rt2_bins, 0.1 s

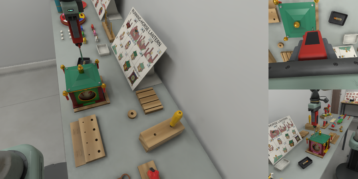R 408 -355 330, 0 0 -100, 100 2 0, 42. Base. Camera -187 -355 684, 55 -27 -79, -35 -93 8

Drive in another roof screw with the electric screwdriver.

0 127 118 128 128 128 125 181 128 128 128
